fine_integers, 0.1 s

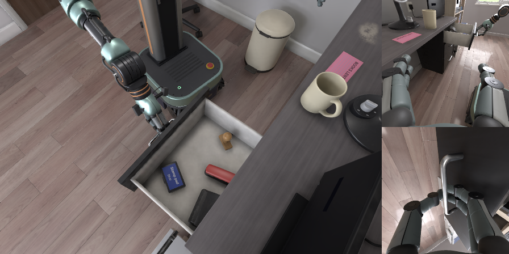R 445 -417 60, 52 -7 -85, 85 16 50, 0, tips 0 -8 144, 12 5 145, -12 8 146. L 414 269 206, 49 -82 -30, -86 -51 -1, 126, tips 0 75 145, 12 -74 147, -12 -74 147. Camera 731 -524 722, -32 27 -91, 65 76 -1
44483,-41716,5991,17435,20020,4119,0,0,-847,14368,1152,477,14513,-1151,802,14593,41413,26941,20558,18612,-10748,13822,12610,0,7516,14544,1152,-7410,14652,-1152,-7410,14652

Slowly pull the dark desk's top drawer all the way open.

43868,-41777,6198,17448,20006,4131,0,0,1585,12843,1152,-1107,13702,-1151,-1309,13500,41386,26980,20562,18601,-10753,13840,12610,0,7516,14543,1152,-7410,14652,-1151,-7410,14652
